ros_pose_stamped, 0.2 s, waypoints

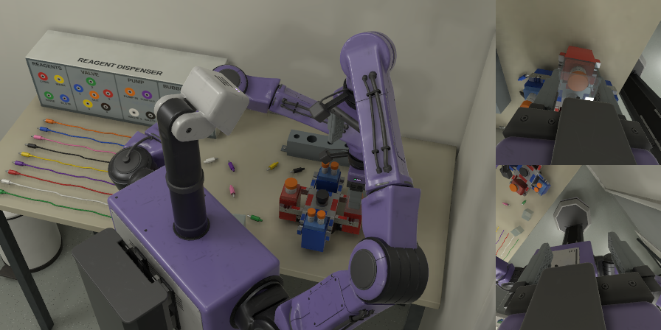R 333 -131 560, 0 0 -100, 0 -100 0, 94. L 547 24 144, 1 0 -100, -82 -58 -1, 57. Base. Camera -333 -680 1414, 42 55 -72, 78 -63 -2
right_pose: {position: {x: 0.3325, y: -0.1308, z: 0.5602}, orientation: {x: -1.000, y: 0.000, z: 0.000, w: 0.000}}
right_gripper: {position: 0.0940}
left_pose: {position: {x: 0.5468, y: 0.0235, z: 0.1438}, orientation: {x: -0.889, y: 0.459, z: -0.002, w: 0.003}}
left_gripper: {position: 0.0572}
base: {forward: 0.0000, left: 0.0000, turn_left: 0.000}

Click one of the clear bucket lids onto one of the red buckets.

right_pose: {position: {x: 0.3333, y: -0.1308, z: 0.5600}, orientation: {x: -1.000, y: 0.000, z: 0.000, w: 0.000}}
left_pose: {position: {x: 0.5468, y: 0.0235, z: 0.1327}, orientation: {x: -0.889, y: 0.459, z: -0.001, w: 0.003}}
left_gripper: {position: 0.0471}
base: {forward: 0.0001, left: 0.0000, turn_left: 0.000}
